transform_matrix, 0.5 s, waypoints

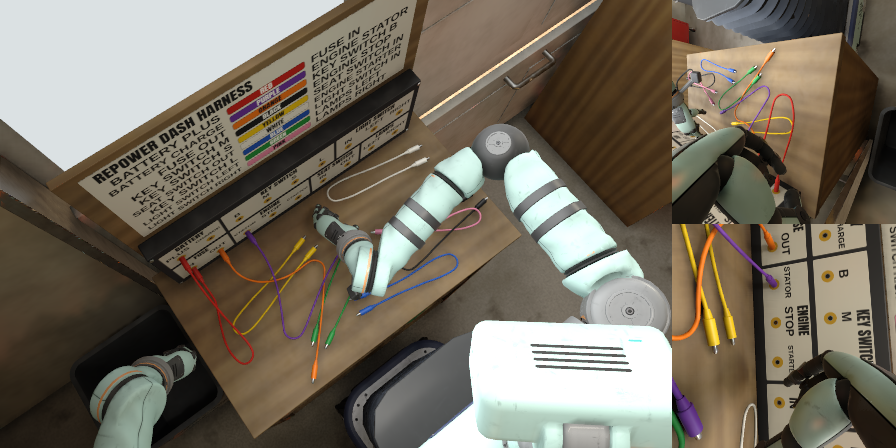R 514 -41 66, 36 -49 -79, 90 42 16, 49, tips 13 -3 105, 13 82 106, 5 36 62. L 465 358 166, 57 30 -76, 22 84 50, 10, tips 15 -23 90, 15 -56 91, 5 -36 62. Base. Camera 242 160 1075, 25 -18 -95, -60 -80 0
right matrix: -0.254 0.896 0.364 0.514 0.768 0.416 -0.488 -0.041 -0.588 0.156 -0.793 0.066; gripper: 0.049; thumb: 0.013 -0.003 0.105; index: 0.013 0.082 0.106; middle: 0.005 0.036 0.062
left matrix: -0.791 0.221 0.571 0.465 0.453 0.839 0.302 0.358 -0.412 0.497 -0.763 0.166; gripper: 0.010; thumb: 0.015 -0.023 0.090; index: 0.015 -0.056 0.091; middle: 0.005 -0.036 0.062
base: 0.000 0.000 0.000

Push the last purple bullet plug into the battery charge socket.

right matrix: -0.221 0.911 0.350 0.511 0.772 0.382 -0.508 -0.045 -0.596 0.158 -0.787 0.047
left matrix: -0.791 0.221 0.571 0.465 0.453 0.839 0.302 0.358 -0.413 0.497 -0.763 0.166; index: 0.015 -0.056 0.092
